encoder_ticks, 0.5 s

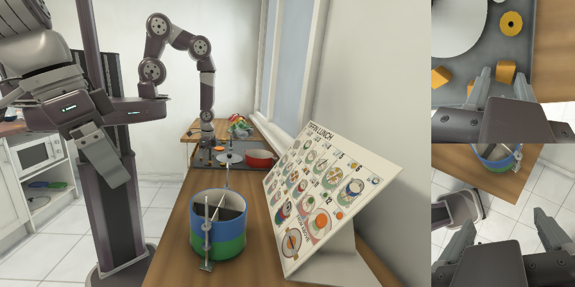R joints -5 41 8 83 29 47 -100, 536 -70 1119, 3 36 -93, 100 -9 0, 94. L joints 64 13 86 80 -17 0 -13, 159 389 888, 0 0 -100, 55 -83 0, 40. Torso joints 867. Base. Camera 872 -117 1250, -75 59 -30, 61 79 1
1996,2516,2142,2998,2378,2587,909,94,2773,2201,3031,2960,1854,2048,1898,40,867,0,0,2048

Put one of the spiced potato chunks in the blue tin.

1996,2516,2142,2998,2378,2587,909,94,2772,2197,3025,2969,1855,2049,1898,24,867,0,0,2048
